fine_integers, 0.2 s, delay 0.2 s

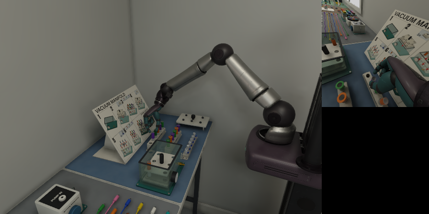R 621 73 98, -28 27 -92, 68 74 1, 12, tips 15 28 124, 16 66 126, 6 43 74, -10 40 66, -22 39 59. Base. Camera 112 912 643, 44 -81 -39, -88 -48 -1
62107,7272,9825,-10007,-25774,-2127,1228,1540,2759,12418,1572,6630,12574,647,4346,7406,-1000,3990,6605,-2153,3869,5943,0,0,0

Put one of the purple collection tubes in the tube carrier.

62478,7072,8374,-10183,-25673,-2158,1235,1545,2709,12432,1565,6594,12567,644,4353,7423,-1003,3997,6622,-2126,3862,5934,-8,4,0
